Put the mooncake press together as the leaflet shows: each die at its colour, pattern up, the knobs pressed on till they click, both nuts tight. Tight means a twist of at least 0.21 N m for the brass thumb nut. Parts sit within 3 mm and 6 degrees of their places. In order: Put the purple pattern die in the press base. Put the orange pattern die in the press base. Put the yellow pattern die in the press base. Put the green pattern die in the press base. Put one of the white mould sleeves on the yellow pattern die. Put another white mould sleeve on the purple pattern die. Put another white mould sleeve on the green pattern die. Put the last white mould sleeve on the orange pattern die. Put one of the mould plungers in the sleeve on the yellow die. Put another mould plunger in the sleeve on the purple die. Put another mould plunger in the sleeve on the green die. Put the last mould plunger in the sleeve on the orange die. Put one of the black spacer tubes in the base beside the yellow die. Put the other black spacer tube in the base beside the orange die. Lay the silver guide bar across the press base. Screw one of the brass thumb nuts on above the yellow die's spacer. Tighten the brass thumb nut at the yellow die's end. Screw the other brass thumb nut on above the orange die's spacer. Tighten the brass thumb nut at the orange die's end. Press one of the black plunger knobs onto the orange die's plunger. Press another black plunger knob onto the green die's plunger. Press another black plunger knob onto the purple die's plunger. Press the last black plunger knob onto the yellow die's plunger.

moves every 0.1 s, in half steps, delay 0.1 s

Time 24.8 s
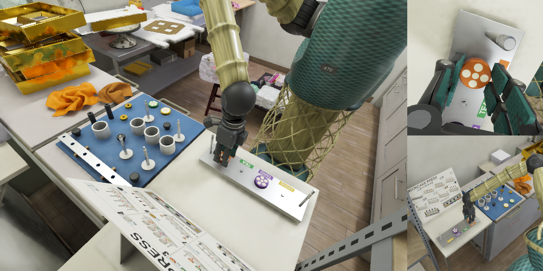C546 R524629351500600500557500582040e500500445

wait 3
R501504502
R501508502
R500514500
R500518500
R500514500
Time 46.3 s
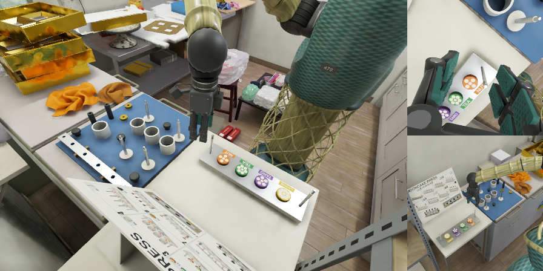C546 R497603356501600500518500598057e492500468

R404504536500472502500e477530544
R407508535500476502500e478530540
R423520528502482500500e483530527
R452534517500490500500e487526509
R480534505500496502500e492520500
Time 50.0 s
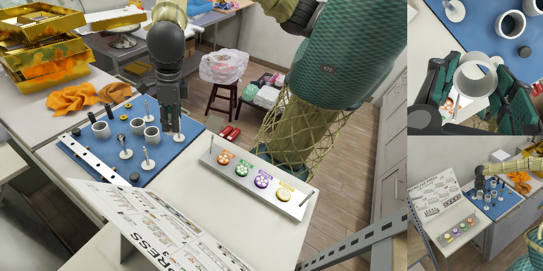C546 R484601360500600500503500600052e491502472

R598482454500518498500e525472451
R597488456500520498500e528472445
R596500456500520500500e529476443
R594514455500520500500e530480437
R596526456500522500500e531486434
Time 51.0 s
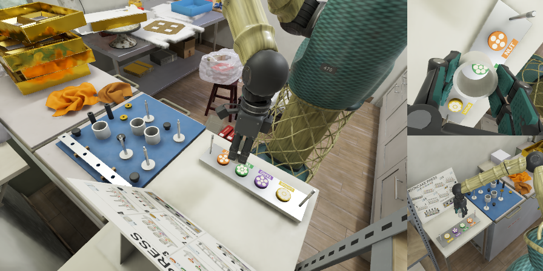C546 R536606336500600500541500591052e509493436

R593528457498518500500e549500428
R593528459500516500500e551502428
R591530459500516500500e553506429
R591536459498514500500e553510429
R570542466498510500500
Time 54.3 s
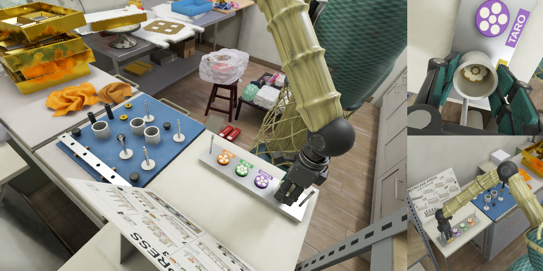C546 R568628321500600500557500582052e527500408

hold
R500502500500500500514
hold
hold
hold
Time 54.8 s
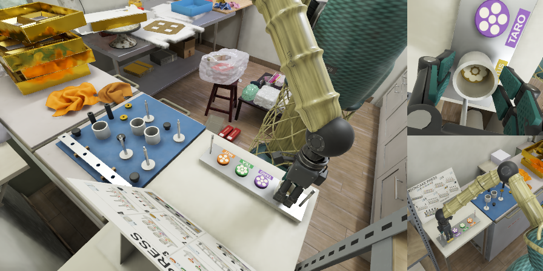C546 R568629321500600500557500582066e527500409

R502494500
R502478500
R498456501
R484434508
R465424518e477464552
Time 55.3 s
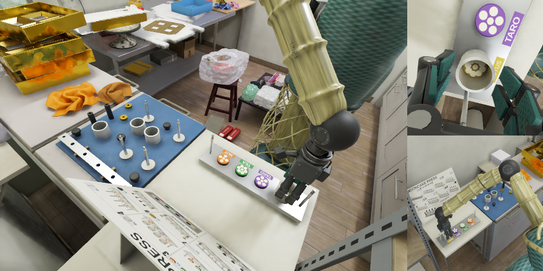C546 R567620321500600499557500582066e526495413

R436440534e459474564
R413464544e450486570
R402478548e447494573
R404480548e449498574
R403478550e453498575
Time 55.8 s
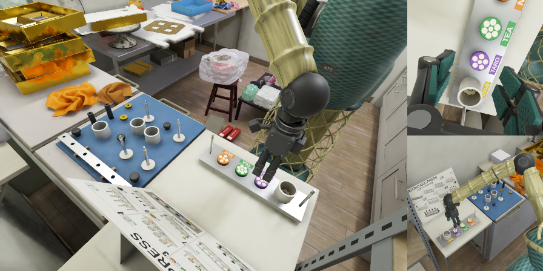C546 R545609332500600499557500582066e513491432

R403476550e457498574
R404476548e461500573
R404478546e464502569
R404482548e464506569
R403486550e467510568
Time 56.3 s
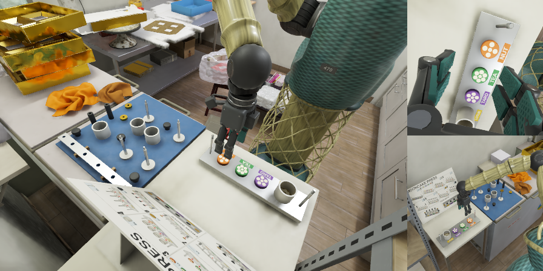C546 R518603345500600499557500582066e502492452

R403492550e469514565
R401498550e470516561
R402502548e473518557
R404504548e474522555
R403504550e476522554
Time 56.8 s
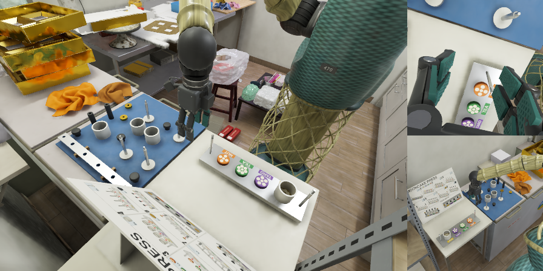C546 R492603359500600499557500582066e494497469

R403504550e479522550
R403506550e480524547
R406516547e480528540
R420544540e480536524
R436570532e481540510
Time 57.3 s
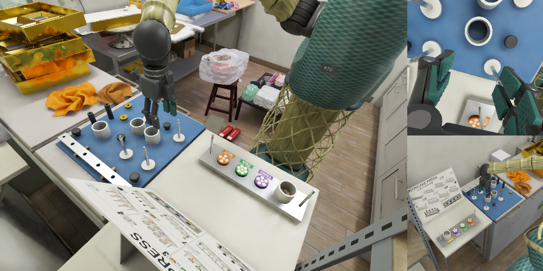C546 R466608372500600499557500582066e488504481

R455572522e484538500
R470556513e488530499
R488530507
R497508503
R502498500
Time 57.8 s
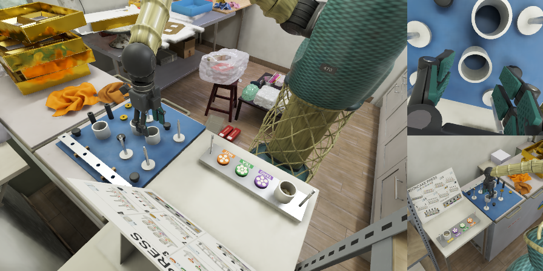C546 R459620375500600500557500582066e486511481

hold
hold
hold
R502498499
hold
hold
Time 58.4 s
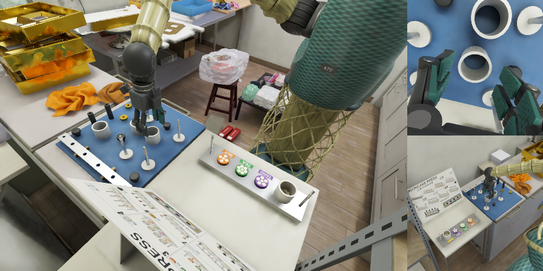C546 R459620375500600500557500582066e486511481

hold
R500526500500500500504
R498550500
R498556500
R500540498
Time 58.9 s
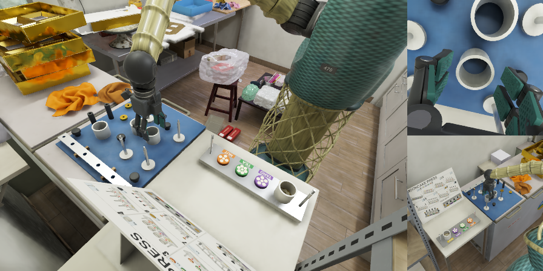C546 R458628375500600500558500582070e485514478

R504520501
R502504500
hold
hold
R502500499500500500460
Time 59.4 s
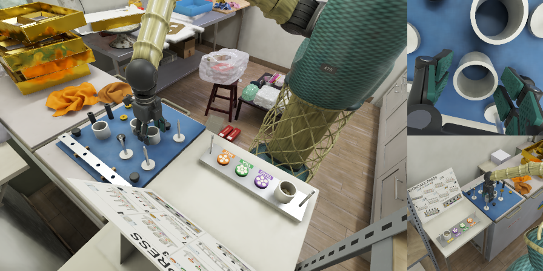C546 R458631375500600500558500582070e484515477

R502498499500500500460
R502498500500500500460
R500498500500500500460
R500496500500500500490
R502476499500500500490e500494508
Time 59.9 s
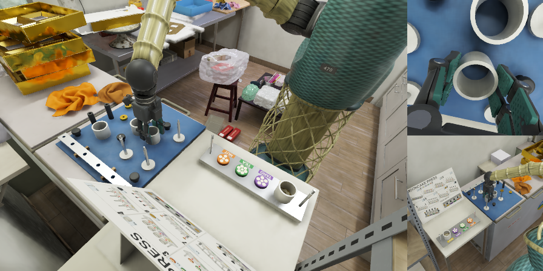C546 R458631375500600500558500582051e484515477

R507450496500500500490e505482514
R521422491e511466513
R535404484e518454511
R547398477e522448503
R556406473e524450496
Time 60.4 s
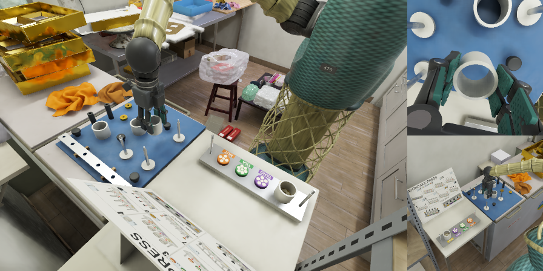C546 R465611372500600499558501582051e488505480

R572426466e523456483
R586446460e523460473
R598466454e524464461
R603480451e524470454
R603488451e523476448
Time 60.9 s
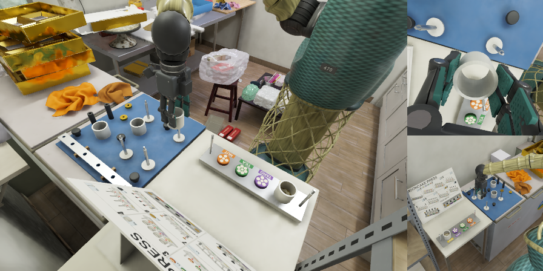C546 R488597362500600500557500582051e494495473

R602492453e526478447
R602496453e527480443
R602500453e530482439
R602510453e529486435
R600522453500500500500e530492431
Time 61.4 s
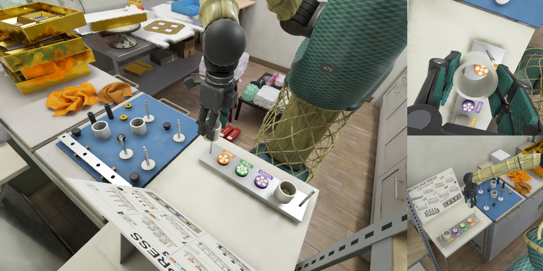C546 R516597349500600500557500582051e502489457

R596536456e529500427
R593546457e531506425
R591550459e531510423
R591550459e536512422
R589552458e538514423
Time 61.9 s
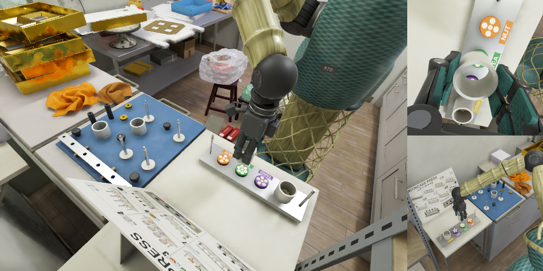C546 R541609337500600500558500582051e512490436

R584556461e535522424
R556558473e523526442
R526556488
R507534498
hold
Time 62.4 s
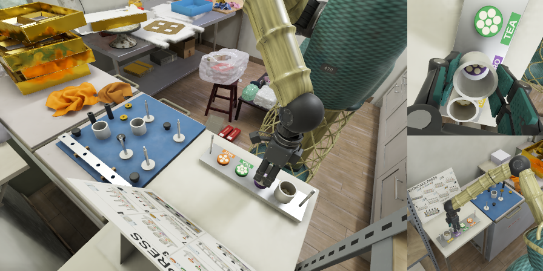C546 R553623331500600500558500582051e517496422

R500498502
hold
hold
hold
hold
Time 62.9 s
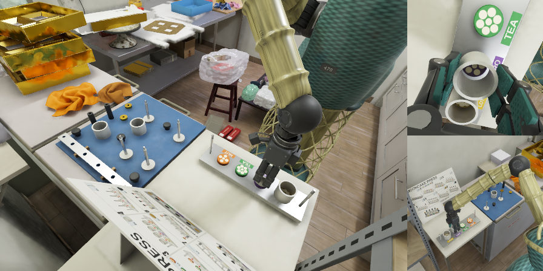C546 R553623331500600500557500582051e517496422

R500500500
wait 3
R500502498
R500508498
R500514498
R500514498
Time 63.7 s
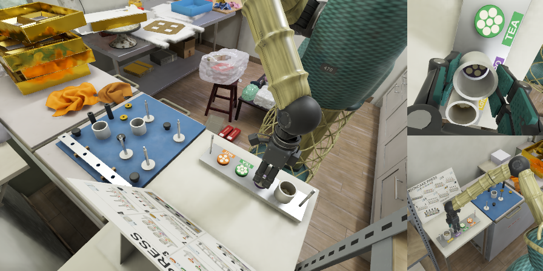C546 R553625331500600500557500582051e517497421

R500508500
hold
hold
hold
R502510500
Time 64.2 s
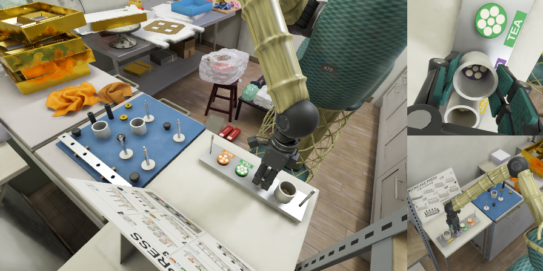C546 R553626331500600500558500582051e517497421

R502516500
R500514500
hold
hold
R500502500500500500515
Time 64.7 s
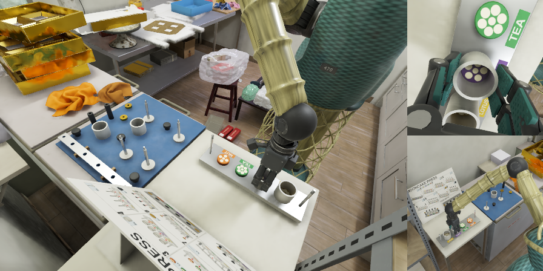C546 R553628331500600500557500582051e517498420

hold
hold
hold
R502488500
R502466500e499486514
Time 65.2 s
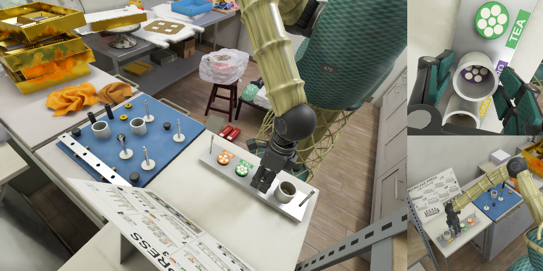C546 R553628331500600500557500582066e517498420

R493442504e493476529
R476422513e488466547
R453426523500498500500e476470562
R427446537e464484571
R408464545502498500500e456494578
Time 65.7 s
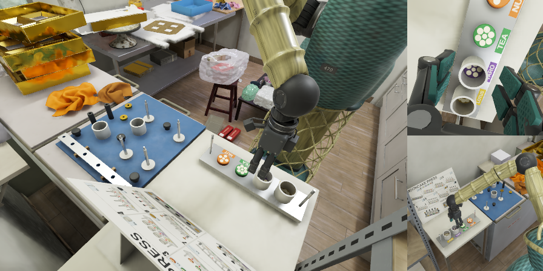C546 R544611336500600499557501582066e512491434

R402468548500496500500
R404468548500496500500
R406470547502496500500
R404476546502496500500e464510571
R402486548500496500500e462518571
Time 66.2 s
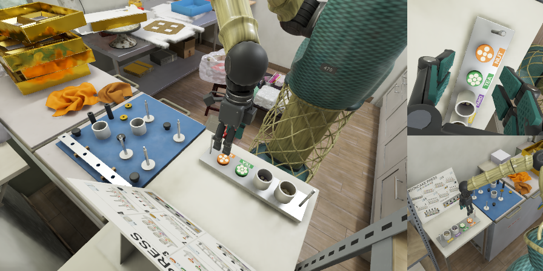C546 R517603349500600499554500584066e502491455

R401498551500496500500e467520568
R401500551502494500500e470520563
R404500548502494500500e473522559
R402502548e475522558
R401506550500496502500e478524554
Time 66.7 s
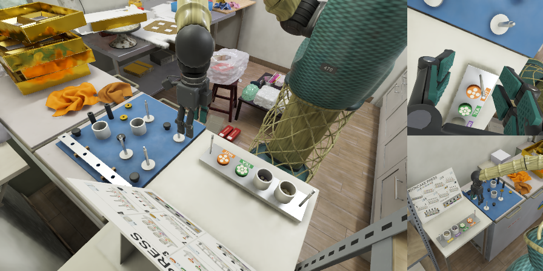C546 R490603362501600500550500587066e493497472

R401504550500494502500e479524552
R403506550500494500500e480526549
R404510548502496500500e481528543
R404518548501496502500e483532537
R404522546500496502500e484532533
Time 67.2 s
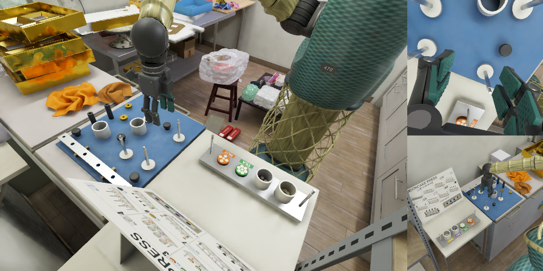C546 R463606376500600500546500589066e487505485

R406530547e485534527
R411538544500498500500e484536521
R434548533e485536511
R465554518e488530499
R490546506
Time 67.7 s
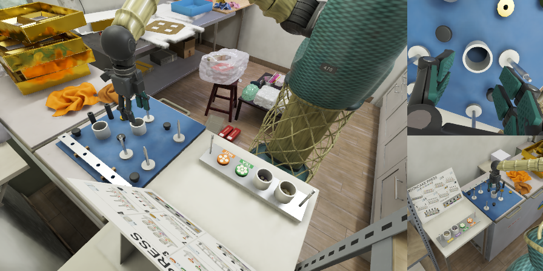C546 R443617386501600500544500590066e483515490

R502522499
hold
hold
hold
hold
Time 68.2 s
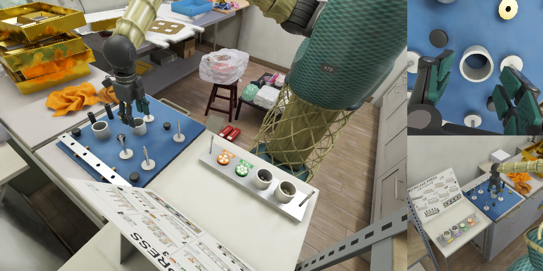C546 R443620386501600500544500590066e483516489

hold
hold
R504498499
R502498499
hold
hold
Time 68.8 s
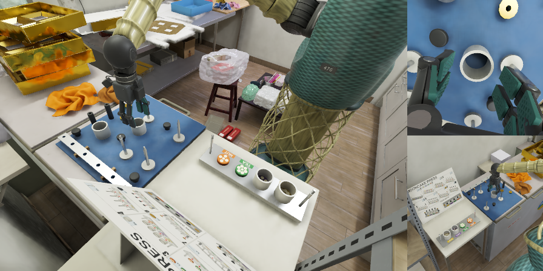C546 R443620385500600500544500590066e483515489

R501524502
R499550504
R499554504
R500542502
R502520500
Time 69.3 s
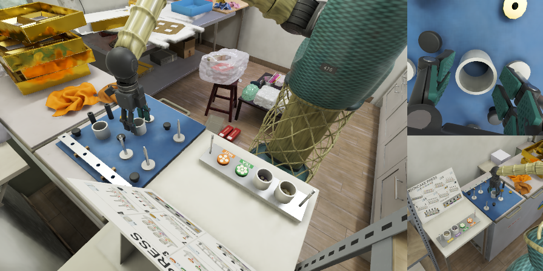C546 R443630386501600500544500590066e482519486

R502506500
hold
hold
hold
R502498500500500500460
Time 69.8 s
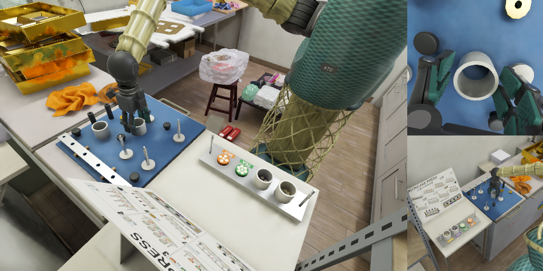C546 R443631386501600500544500590066e482520486

R502498500500500502460
R502498499500500502460e499504504
R502500499500500500490
R500496500500500500490
R500478500500500500490
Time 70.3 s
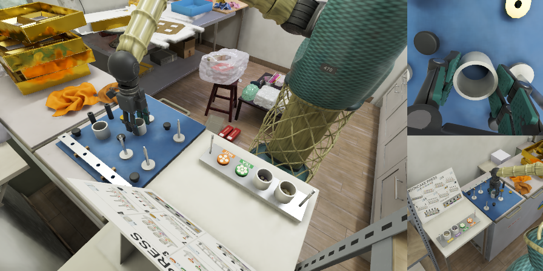C546 R443631386500600499544500590052e482520487

R502452499
R507424498
R514406493e513462516
R540414481e515460508
R568432467502502500500e516460494
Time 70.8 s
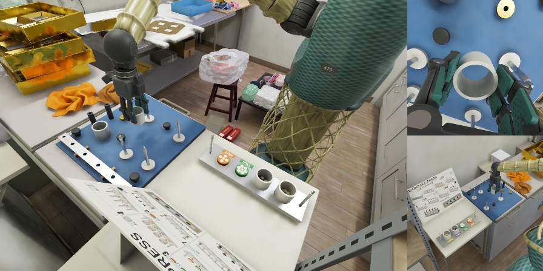C546 R447612385500600499544501590052e485511491

R584444459e516460483
R587448458502504499500
R589454458500504498500
R591460459500504498500
R596472456500504500500e518470467
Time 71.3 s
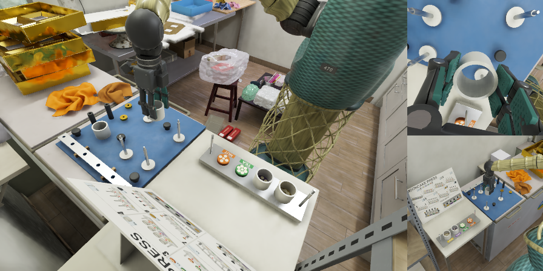C546 R470599374500600500547500588052e490500484

R596484454500506500500e517476463
R598494454500506498500e519476455
R596496454500506498500e520474451
R598496454500506500500e521476450
R598496454498506500500
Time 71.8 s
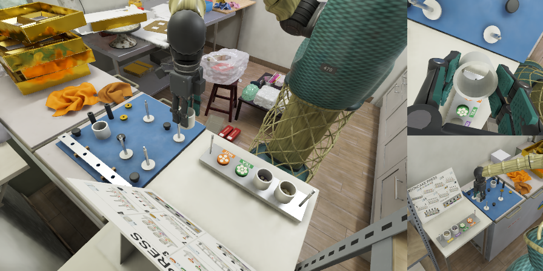C546 R496597361500600500552500585052e496493472

R598498454
R598500454500504500500
R596514456500506500500e529488435
R589530456e522500435
R580550462500502498500e519510431
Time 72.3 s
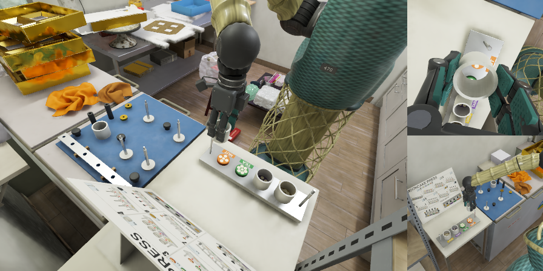C546 R522600349499600500556500583052e503488455

R572566466499504498500e520514429
R567576469e520522429
R561576472e519526431
R542570482e512528445
R518558492e502526466
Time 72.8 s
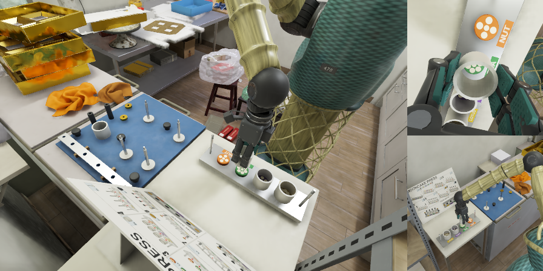C546 R538619342500600500557500582052e509494436

R504534499e498516485
R500510502500502500500e499506496
hold
hold
R498502500
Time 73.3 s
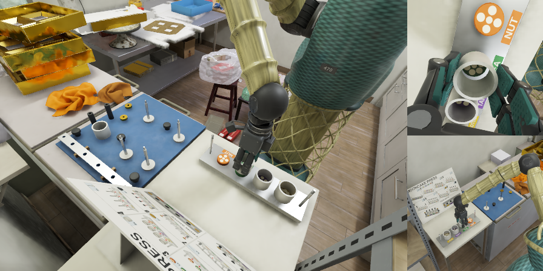C546 R539623341500600500558500582052e509496434

R496508499
R499512498
R502514499
R502510500
hold
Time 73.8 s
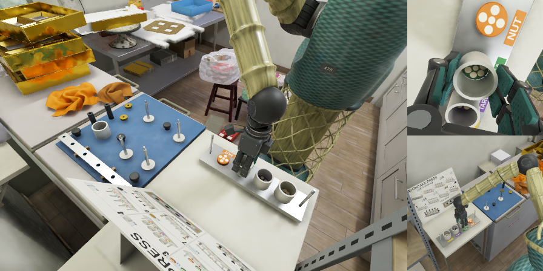C546 R539626341500600500558500582052e509497433

hold
hold
R502508500
R500516500
R500512500
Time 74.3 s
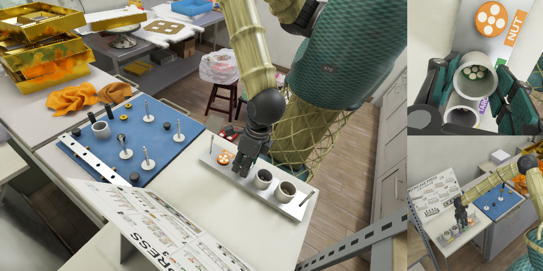C546 R539628341500600500558500582052e509498432

R500504498
hold
hold
R502502500500500500514
hold
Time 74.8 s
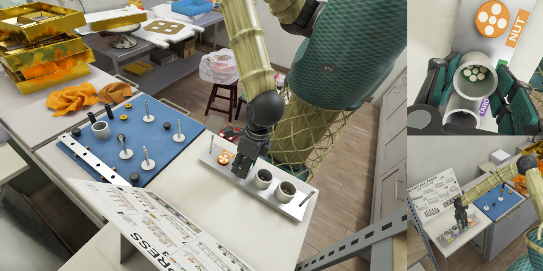C546 R539628341500600500558500582052e509498432

hold
hold
R500488498
R500468500
R493442502e497476530
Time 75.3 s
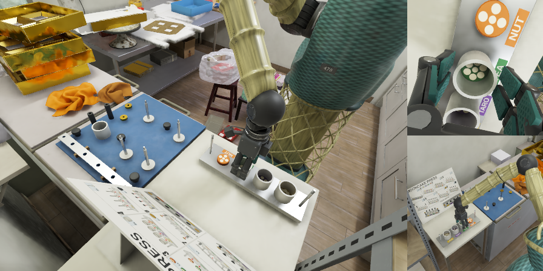C546 R539626341500600500558500582066e509496433

R480420505e493470546
R456418512e486472556
R431434522e476484564
R413448526e471496567
R404456528e471502565
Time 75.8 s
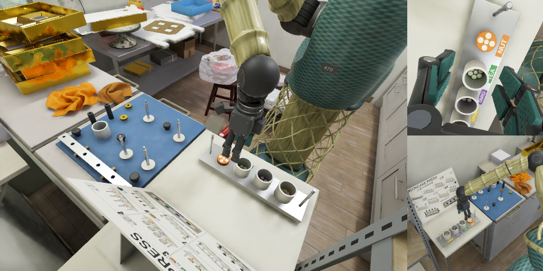C546 R525607345500600500558500582066e504491448

R402468529e473506559
R400482529e472514553
R398496530e472520547
R396502530e473522543
R396502530e476524539
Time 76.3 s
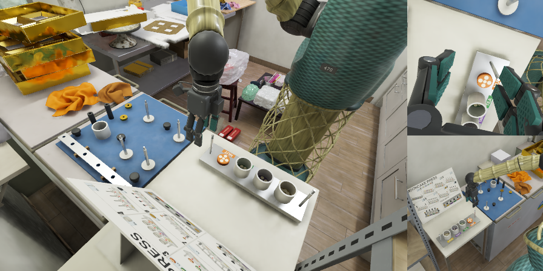C546 R497603353501600500558500582066e496495463

R398500530e478524538
R398500530e479524534
R398502530e480524530
R398504530e481526526
R398502530e484526523
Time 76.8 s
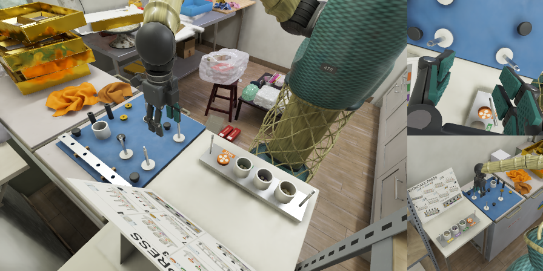C546 R469603362501600500558500582066e490503472

R398500530e485526519
R398502530e486528515
R398504530e487528511
R398508530e486530505
R400518529e486536499
